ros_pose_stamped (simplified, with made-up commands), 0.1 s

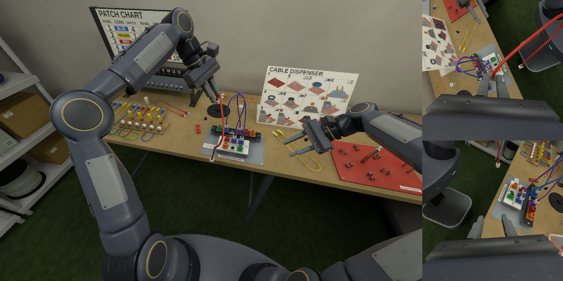R 487 -185 144, -10 70 -70, 86 41 29, 40. L 522 110 298, 3 -47 -88, -84 47 -28, 16. Base. Camera 51 18 594, 66 15 -73, 22 -97 0
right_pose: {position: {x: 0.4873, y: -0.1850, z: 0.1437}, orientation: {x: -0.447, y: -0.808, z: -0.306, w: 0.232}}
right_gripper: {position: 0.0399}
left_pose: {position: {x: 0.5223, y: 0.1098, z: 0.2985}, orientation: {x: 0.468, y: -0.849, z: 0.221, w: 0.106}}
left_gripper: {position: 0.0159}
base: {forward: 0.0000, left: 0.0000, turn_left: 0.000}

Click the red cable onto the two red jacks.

right_pose: {position: {x: 0.4872, y: -0.1853, z: 0.1437}, orientation: {x: -0.447, y: -0.808, z: -0.306, w: 0.232}}
left_pose: {position: {x: 0.5143, y: 0.0620, z: 0.3043}, orientation: {x: 0.540, y: -0.792, z: 0.238, w: 0.158}}
left_gripper: {position: 0.0000}
base: {forward: -0.0001, left: -0.0001, turn_left: 0.000}
